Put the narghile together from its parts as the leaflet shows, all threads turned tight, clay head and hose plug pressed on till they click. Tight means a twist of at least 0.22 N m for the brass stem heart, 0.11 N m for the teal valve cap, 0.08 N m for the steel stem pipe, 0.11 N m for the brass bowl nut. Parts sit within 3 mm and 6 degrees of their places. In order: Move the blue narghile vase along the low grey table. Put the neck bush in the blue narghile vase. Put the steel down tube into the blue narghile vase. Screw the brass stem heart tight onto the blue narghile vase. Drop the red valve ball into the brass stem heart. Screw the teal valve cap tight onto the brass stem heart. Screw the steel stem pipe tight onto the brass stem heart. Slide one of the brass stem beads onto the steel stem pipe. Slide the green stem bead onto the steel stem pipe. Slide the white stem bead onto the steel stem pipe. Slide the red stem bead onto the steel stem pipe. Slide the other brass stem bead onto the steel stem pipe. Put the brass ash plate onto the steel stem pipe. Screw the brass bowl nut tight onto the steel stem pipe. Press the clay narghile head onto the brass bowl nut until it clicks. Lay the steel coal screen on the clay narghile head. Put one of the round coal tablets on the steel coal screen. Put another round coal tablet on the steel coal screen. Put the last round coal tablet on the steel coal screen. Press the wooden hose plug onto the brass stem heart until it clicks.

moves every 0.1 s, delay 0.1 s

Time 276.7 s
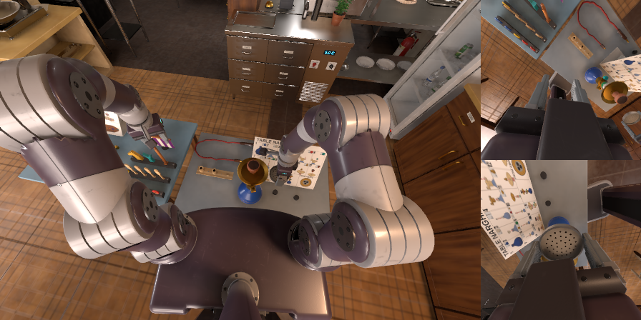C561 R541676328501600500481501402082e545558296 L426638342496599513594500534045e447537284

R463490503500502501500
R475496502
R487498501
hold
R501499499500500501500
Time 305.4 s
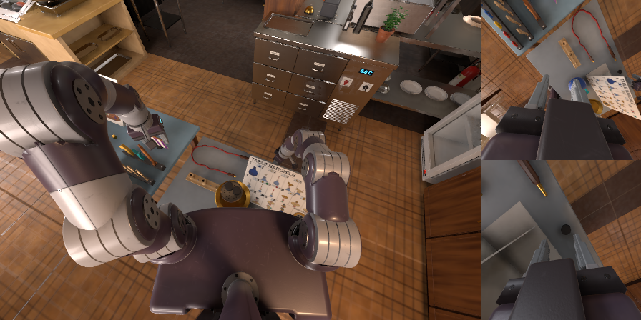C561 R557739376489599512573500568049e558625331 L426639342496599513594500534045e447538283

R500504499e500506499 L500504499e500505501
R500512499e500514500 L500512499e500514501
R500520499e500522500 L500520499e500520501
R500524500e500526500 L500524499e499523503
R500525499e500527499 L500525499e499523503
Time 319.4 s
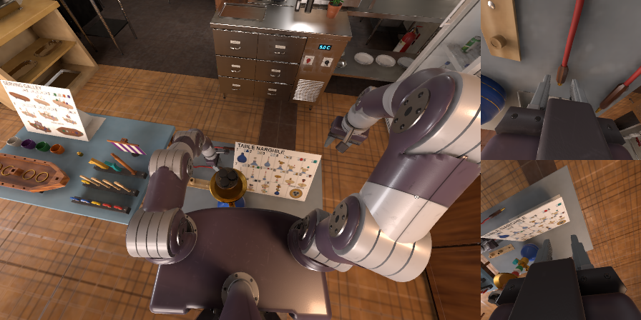C561 R585637336506599513591500459039e559539279 L468746372521598497514501599040e456631335

L500516499
L500509499
L500504499
L500502500
L500501500
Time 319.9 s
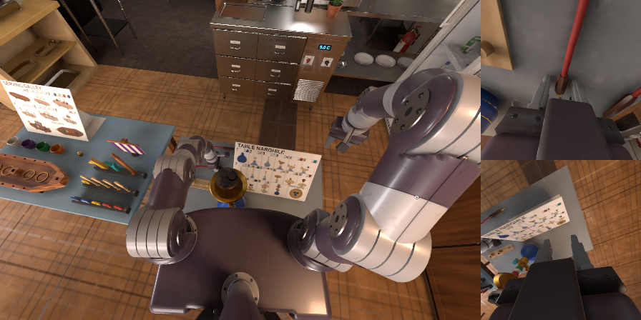C561 R585637336506599513591500459039e559539279 L469752372521598497514500599041e456640333

L499501499
hold
hold
L499501499500500500460
hold
hold
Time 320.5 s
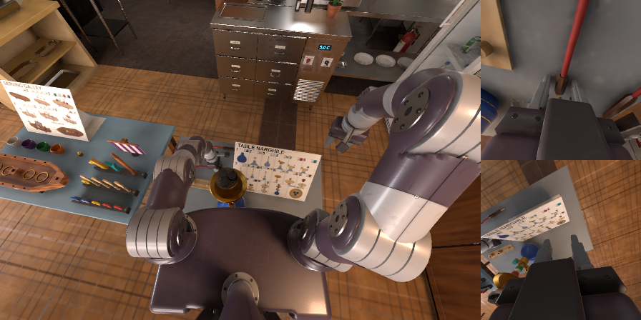C561 R585637336506599513591500459039e559539279 L468753372520598497514501599040e456641333

hold
L500496499
L499487499
L493477500
L484469500
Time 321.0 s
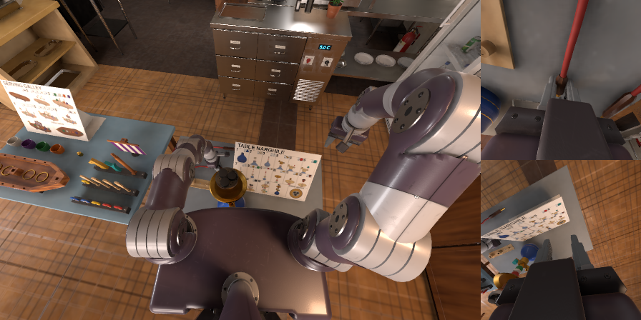C561 R585637336506599513591500459039e559539279 L468750372521598497514500599020e456637333

L473467500
L464470501
L461474501
L463477500
L470482500
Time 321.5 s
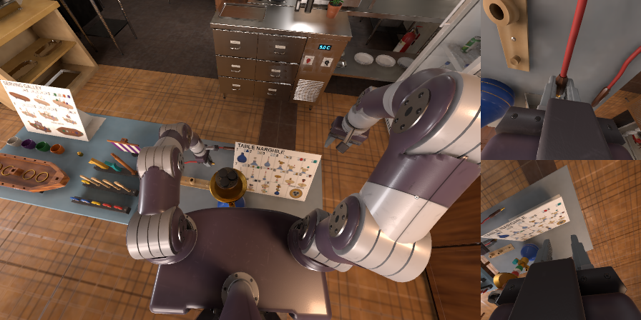C561 R585637336506599513591500459039e559539279 L452734373521598497514500599020e444619336

L478486500
L487491500
L495496500
hold
hold
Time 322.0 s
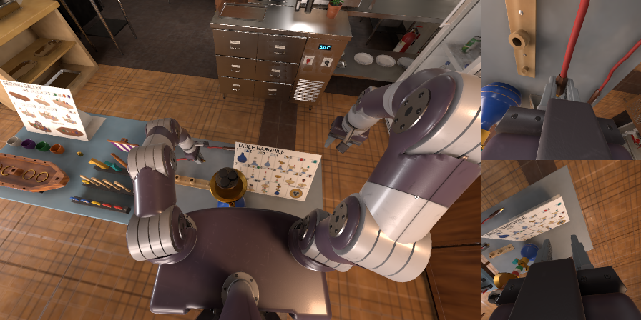C561 R585637336506599513591500459039e559539279 L444729373521598497514500599020e440617336

hold
hold
B497500500
B488499499
B475498498
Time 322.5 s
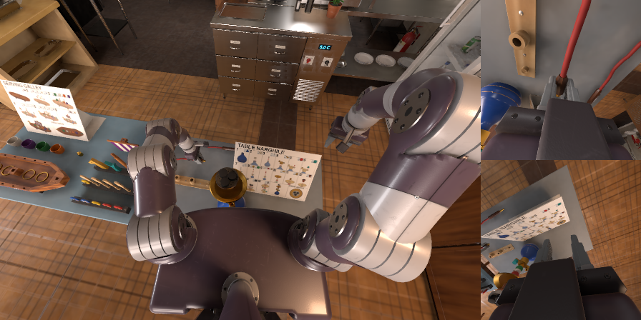C561 R585637336506599512591500459039e559539278 L444729373521598497514500599020e440617335

B462498498
B451498498
B443497497
B440496497
B440496497
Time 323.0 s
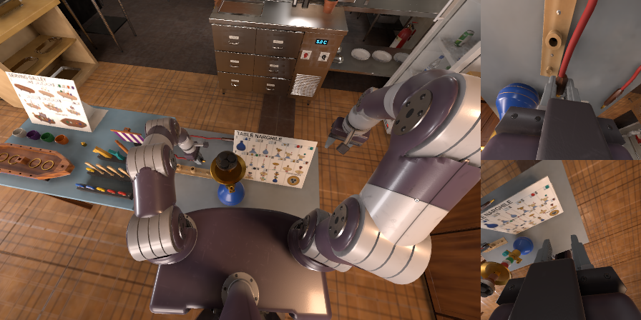C561 R585637335506599513591500459039e559538275 L444729373521598497514500599020e440616332

B442497497
L500500501 B446497498
B453497498
B464498498
B476499499
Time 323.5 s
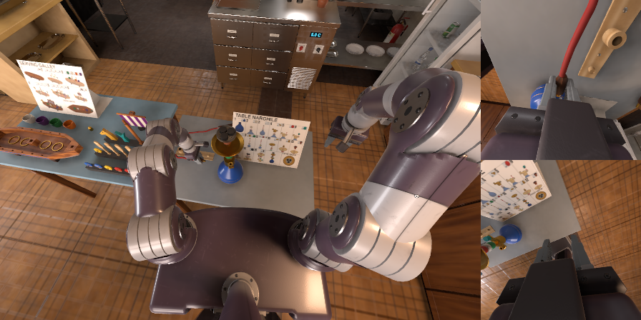C561 R585637337506599513591500459039e559539279 L444729374521598497514500599020e440617336

B490499500
hold
hold
hold
hold
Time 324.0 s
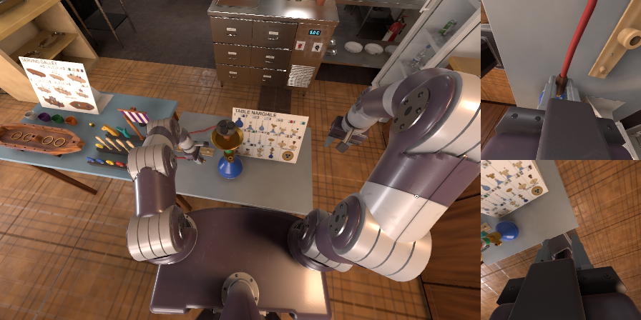C561 R585637336506599512591500459039e559539278 L444730373521598497514501599020e440617335

hold
R500499497
hold
hold
hold
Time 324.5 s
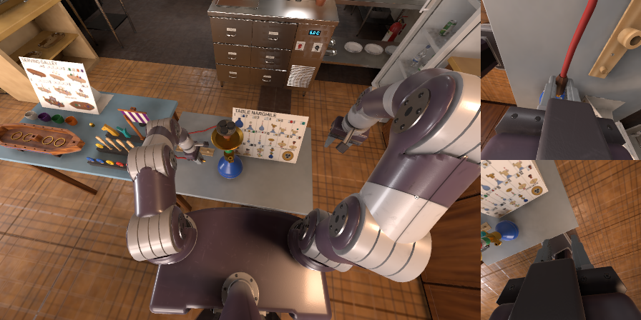C561 R585637336506599513591500459039e559539279 L444729373521598497514500599020e440617336

hold
hold
hold
hold
hold
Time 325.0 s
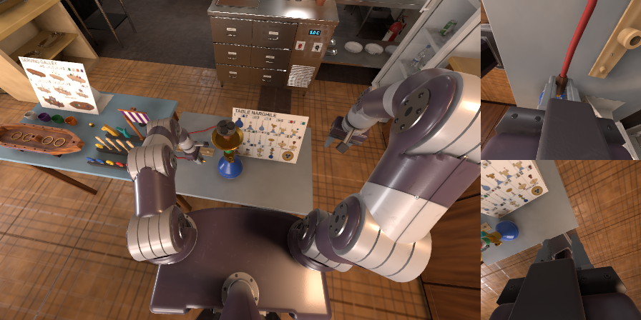C561 R585637336506599513591500459039e559539279 L444729373521598497514500599020e440617336

hold
hold
hold
hold
L502494495503499503500
L503489490507499506500
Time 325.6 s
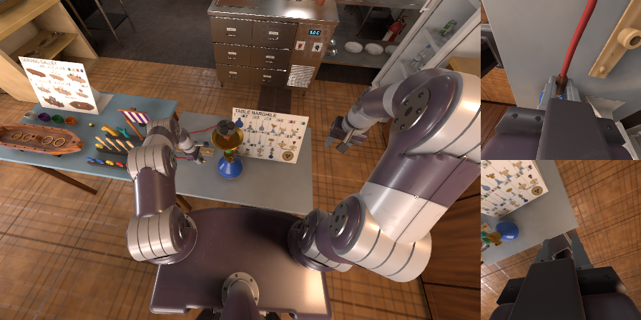C561 R585637336506599513591500459039e559539279 L444729373520598497514500599020e440616336

L505484485510500510500
L505481481510501513500
L504482482510502514500
L504486486509503513500
L504487488508504513500
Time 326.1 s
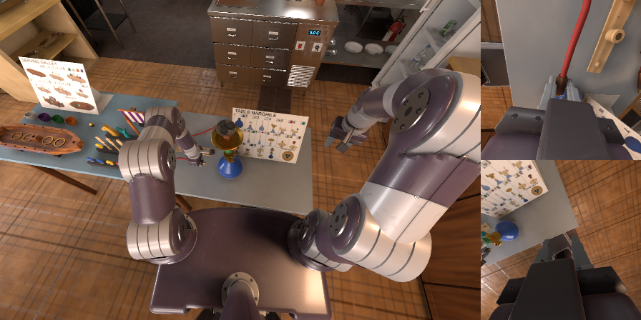C561 R585637336506599513591500459039e559539279 L446720366498598518518483597020e449597335

L504485486510508518500
L504483484512511523500
L505480484514514527500
L506479487515517529500
L507480489516519531500
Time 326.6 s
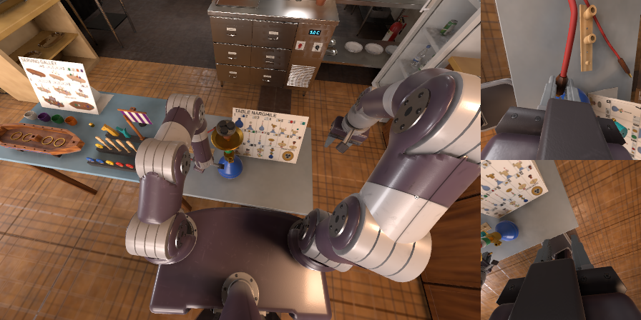C561 R585637336506599513591500459039e559539279 L449712359471587540544475586020e464592335

L508480491517521532500
L510480493518521532500
L513480495520521533500
L515481495521520531500
L516481495521518528500
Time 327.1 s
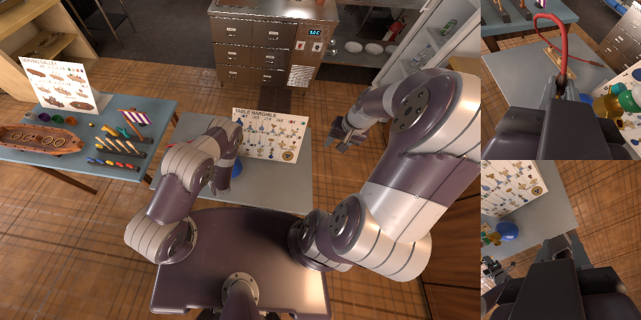C561 R585637336506599513591500459039e558539279 L456701356456544578583489554020e489607327

L519483495515513519500
L523485494507505508500
L525488497
L526490500
L527492503
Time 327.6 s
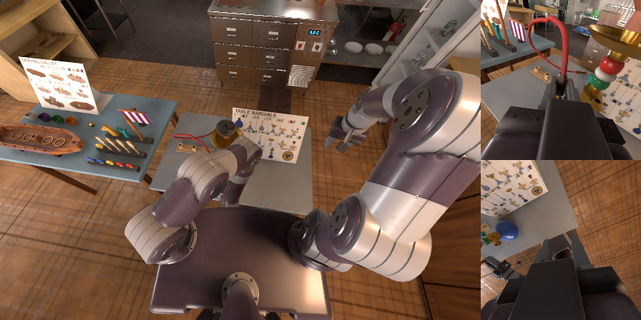C561 R585637336506599513591500459039e559539279 L468693354461521589592500540020e504616316

L527493506501500500500
L526495508
L526497510
L523498510
L519499509
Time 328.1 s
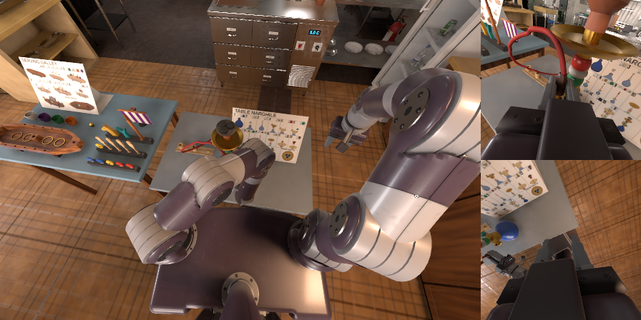C561 R585637336506599513591500459039e559539279 L483691359460521589591500541020e512611311

L511499505
hold
hold
L498498498501501501500
hold
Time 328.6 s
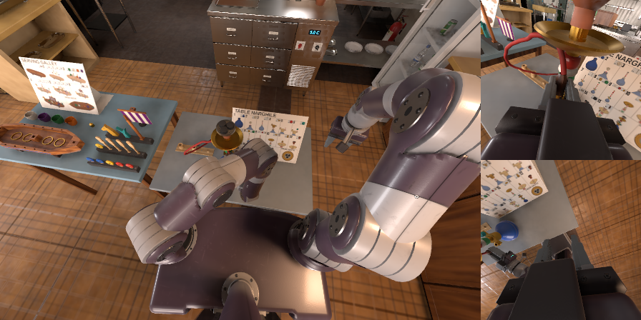C561 R585637336506599513591500459039e558539279 L487691361461521590592500540020e513610310

L499498499
hold
hold
hold
hold
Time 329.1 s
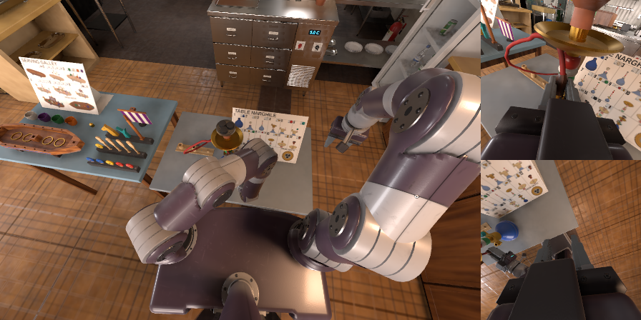C561 R585637336506599513591500459039e558539279 L487691361461521590592500540020e513610310

hold
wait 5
L500500504509500504500
L501502508517500507500
L501503508517500508500
L501503505512501506500
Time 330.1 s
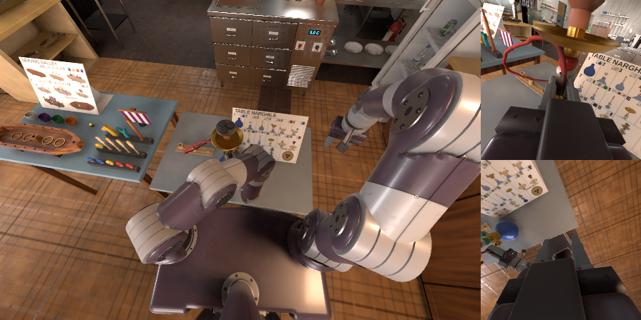C561 R585637336506599513591500459039e558539279 L487692363460506591591500540020e512618310

L500501501507501503500
hold
L499499498501500501500
hold
hold
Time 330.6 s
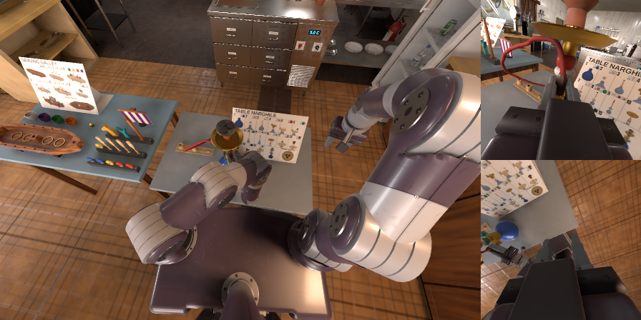C561 R585637336506599513591500459039e558539279 L488693364460497592592500540020e511626310

hold
L499498499
hold
hold
hold
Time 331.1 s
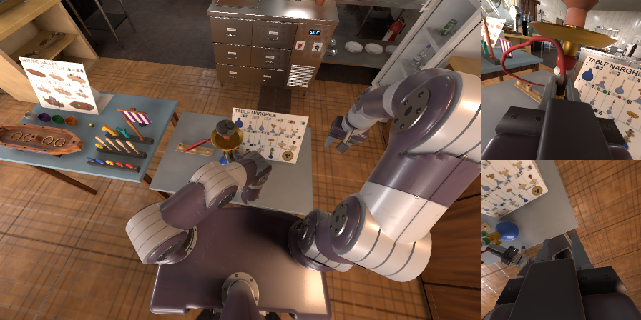C561 R585637336506599513591500459039e558539279 L488693364460497592592500540020e511626310

L499501499
L499503499500500501500
L499504499
L499504499
L499503499
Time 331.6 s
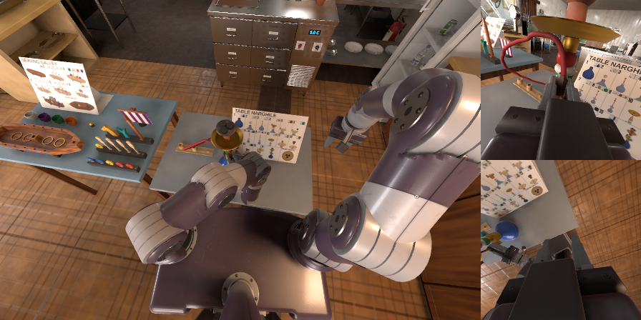C561 R585637336506599513591500459039e558539279 L488695364460497592592500540020e511628310

L499501499
hold
hold
L499505499
L499509499
L499510499
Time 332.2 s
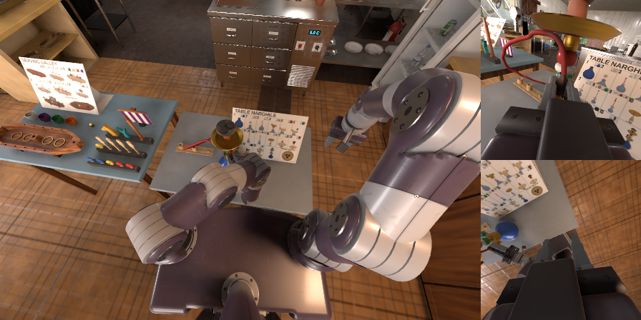C561 R585637336506599513591500459039e558539280 L488696365460496591591500540020e510631310

L499512500
L499511500
L499508500
L499504500
L499500500
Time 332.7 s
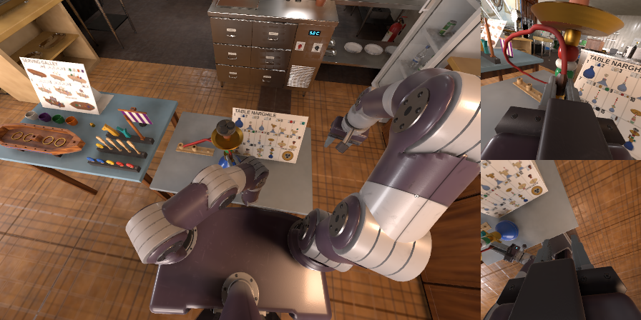C561 R585637337506599513591500459039e559539280 L488697365460494591591500540020e510633310

L499498500
L499497500
L499496499
hold
hold
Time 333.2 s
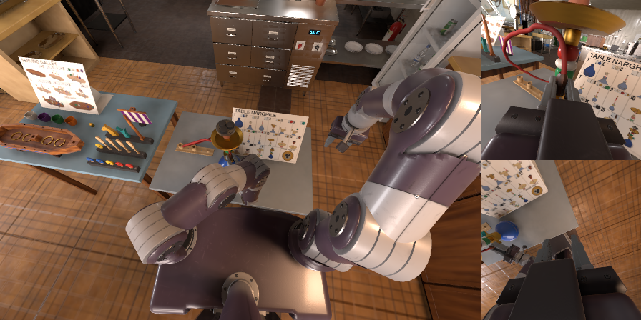C561 R585637336506599513591500459039e558539279 L488697364460498592592501540020e510630309

L499497499501500500513
hold
hold
L499500499
L502500494
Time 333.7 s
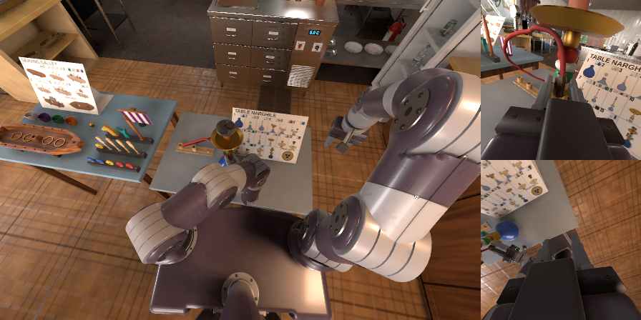C561 R585637336506599513591500459039e558539279 L488697365460497592592500540033e510630310

L506500483
L510501472496500498500
L514502463490500495500
L515505464481500492500
L513508470471499487500
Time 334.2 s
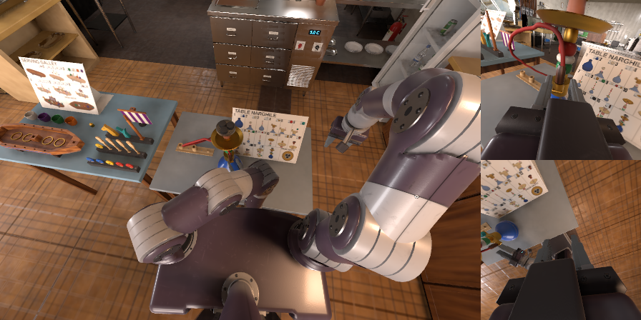C561 R585637336506599513591500459039e558539279 L493698352461509592592500539033e520622298

L509508476468499486500
L506505482474499489500
L503503489484499493500
hold
hold
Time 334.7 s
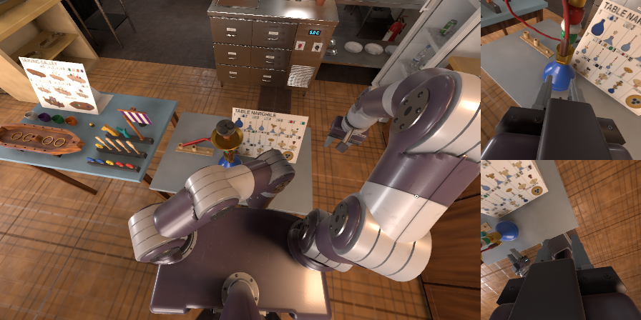C561 R585637336506599513591500459039e558539279 L498701342466551579592500539033e521603297

hold
hold
hold
hold
hold
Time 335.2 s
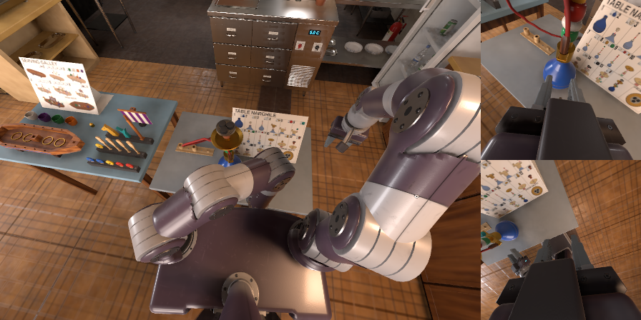C561 R585637336506599513591500459039e558539279 L498701342466553578592500540033e520602297

hold
hold
hold
hold
hold
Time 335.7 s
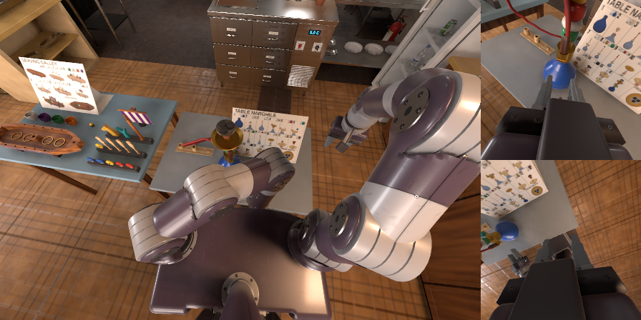C561 R585637336506599513591500459039e558539279 L498701342466553578592500540033e520602297

done
